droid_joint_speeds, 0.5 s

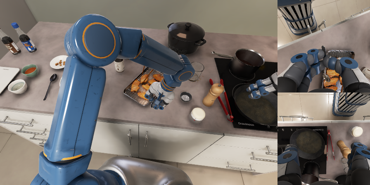R joints 38 16 22 91 -27 70 -99, 429 -405 243, 0 0 -100, 0 100 0, 115, tips 0 -72 116, 15 70 117, -15 70 117. L joints -15 50 22 99 -48 74 -38, 412 9 102, -9 34 -94, 26 91 31, 0, tips 0 9 106, 15 -8 112, -15 -8 112. Torso joints 219. Camera 53 13 657, 58 11 -81, 18 -98 0

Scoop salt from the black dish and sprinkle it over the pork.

[0.00, 0.00, 0.00, 0.00, 0.00, 0.00, 0.00, 0.00, 0.000, 0.000, 0.000, 0.000, 0.000, 0.000, 0.000, 0.000, 0.000, -0.46, 0.50, -0.08, -0.63, -0.45, 0.60, -0.91, 1.00, 0.000, 0.000, 0.000, 0.000, 0.000, 0.000, 0.000, 0.000, 0.000, 0.000]
